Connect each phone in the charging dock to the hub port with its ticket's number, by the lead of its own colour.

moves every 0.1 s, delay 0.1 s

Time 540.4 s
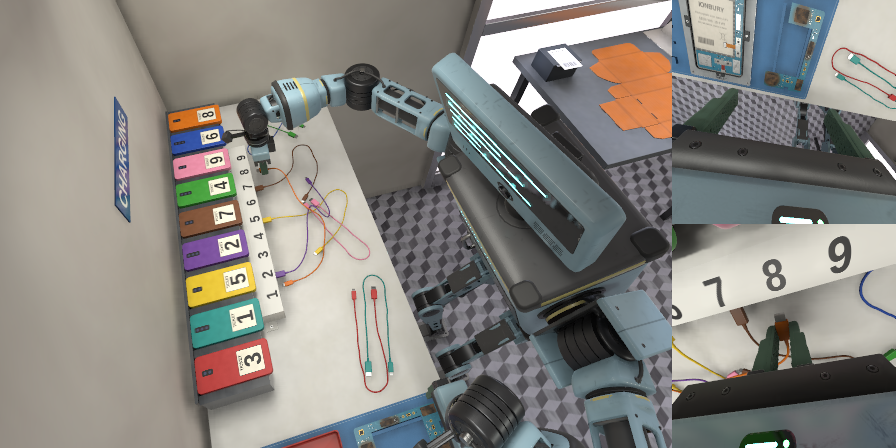C558 R443749448501600500473500596015e517688473 L546700263500600500471500596110e601670216

R497504499
hold
hold
hold
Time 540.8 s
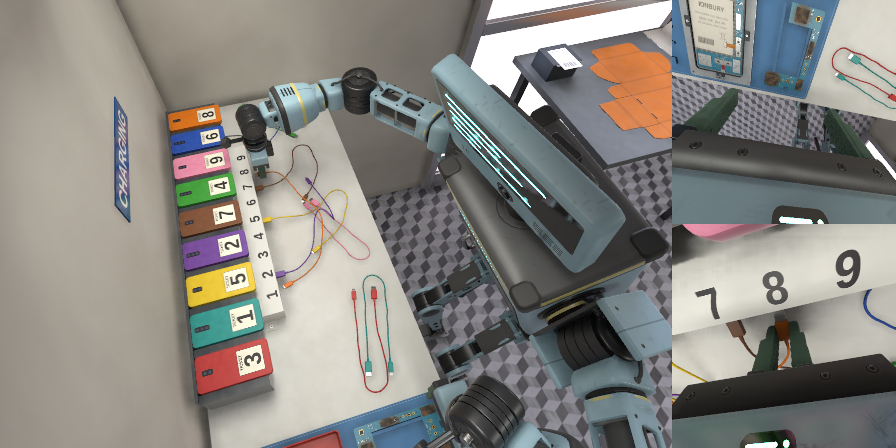C558 R442752448500600500472500596015e515689471 L546700263500600500471500596110e601670216

hold
hold
hold
R497501502
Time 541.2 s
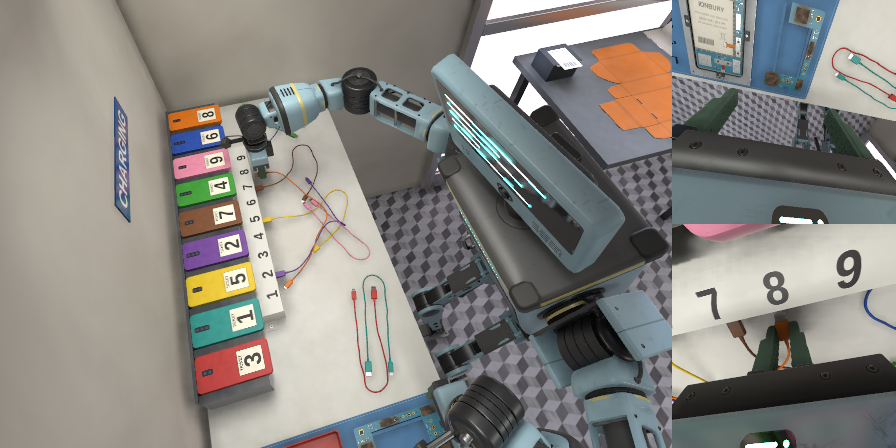C558 R442752448500600500472500596015e515689471 L546700263500600500471500596110e601670216

R494501503
R493501501
R493500499
R491500497499500501500
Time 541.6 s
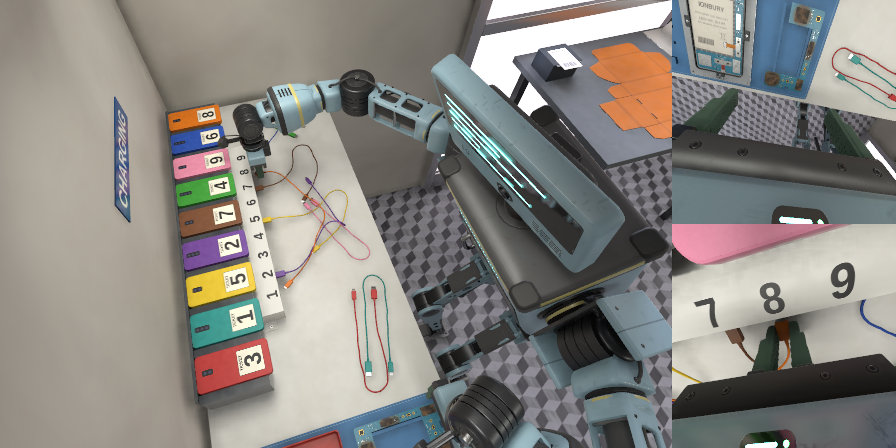C558 R439752449500600500471500596015e514690469 L546700263500600500471500596110e601670216

R488501496499500502500
R486501495499500503500
R484501495499500504500
R486501496
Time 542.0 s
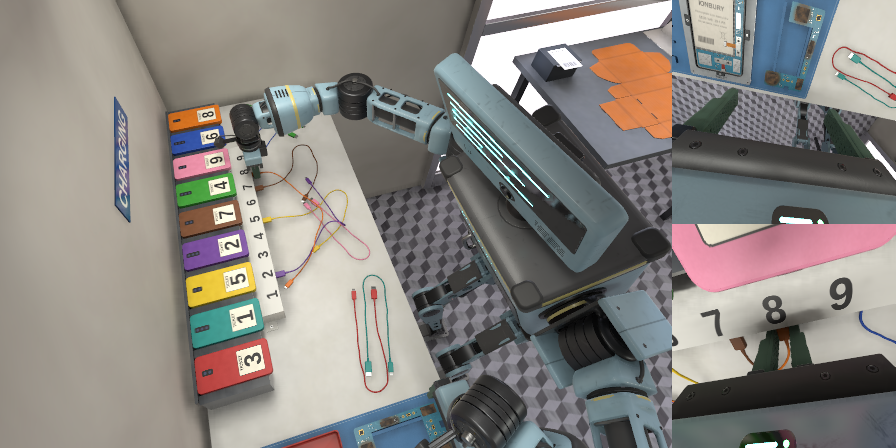C558 R437752448500600500472500596015e512690466 L547699263500600500471500596110e601670216

R488501496
R494501498500500502500
R500500500500500501500
R501500499
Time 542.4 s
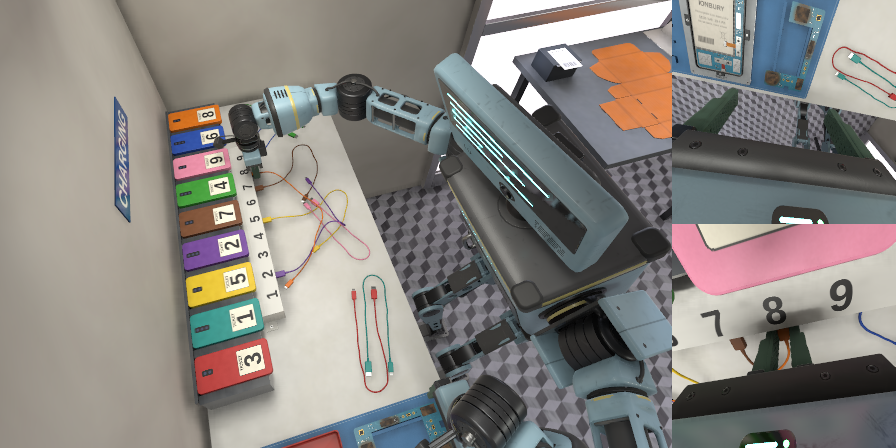C558 R437752448501600500471500596015e511690465 L547699263500600500471500596110e601670216

hold
R500500499500500500500
hold
hold
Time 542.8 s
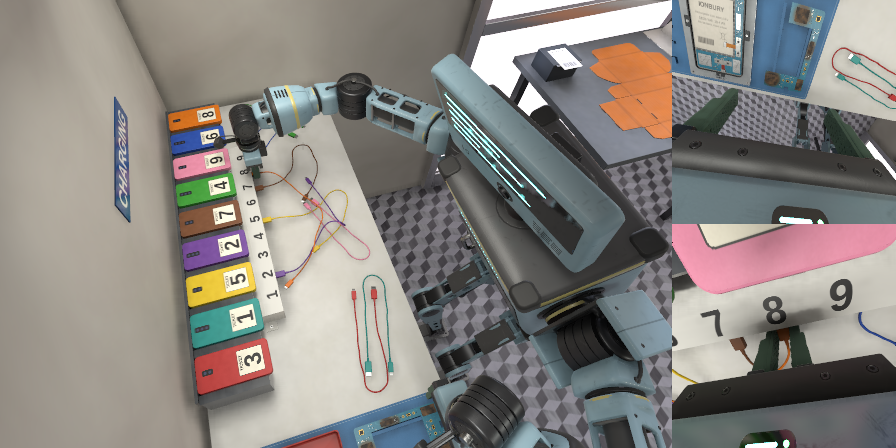C558 R437752448500600500471500596015e512690466 L546700263500600500471500596110e601670216

R500500499500500500512
hold
hold
hold
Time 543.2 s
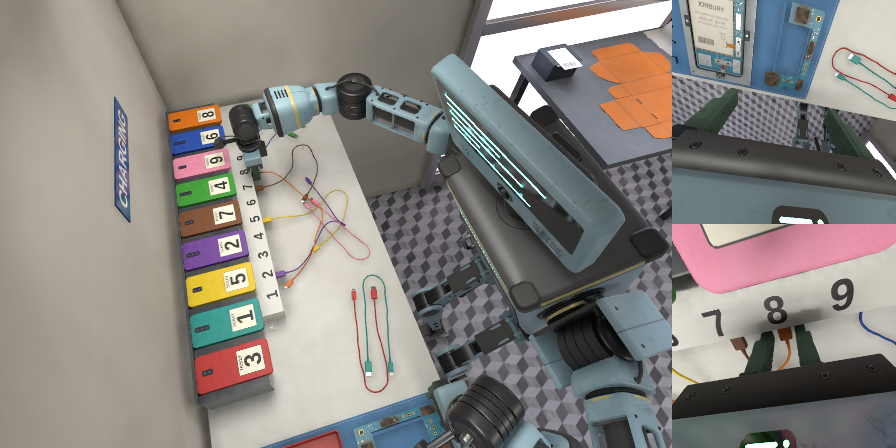C558 R437752448500600500471500596027e512690466 L546700263500600500471500596110e601670216

R501498500
R502487499
R504476495
R509476481
R514481465e502491502
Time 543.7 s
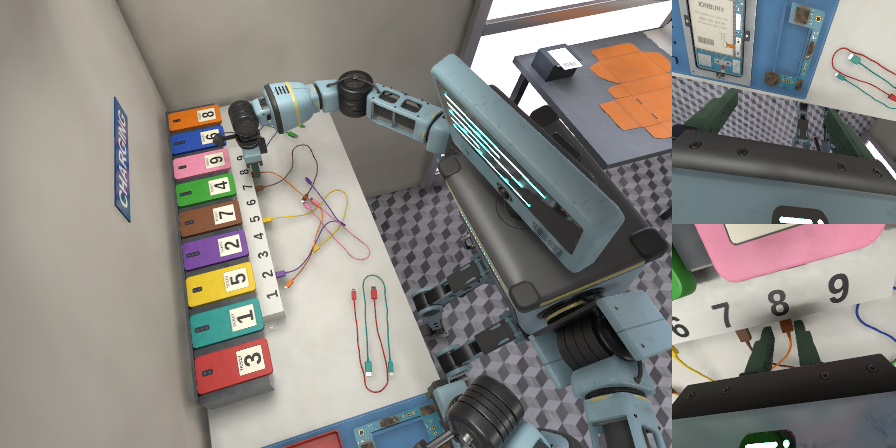C558 R438746447500600500471500596027e512688467 L546700263500600500471500596110e601670216

R516490455e499493498
R516496452e496497494
R517500451499500499500e492501490
R517500451e493500489
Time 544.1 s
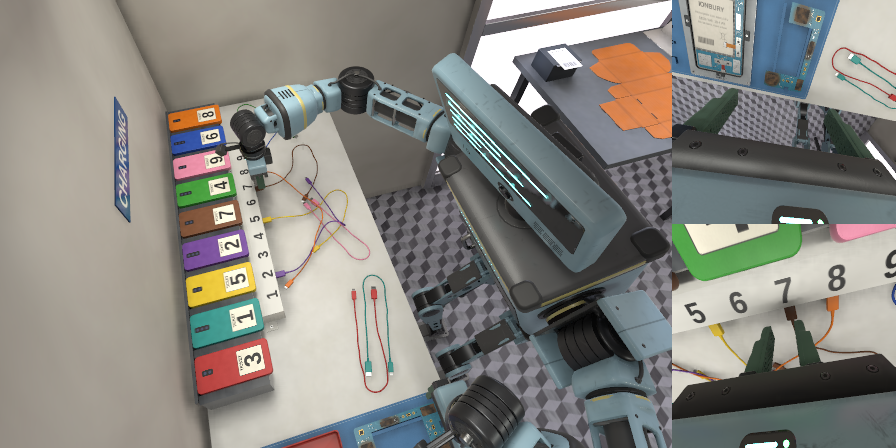C558 R444741429499600501471499596027e512686467 L546700263500600500471500596110e601670216

R516500451
R516499451
R517501452
R516499451
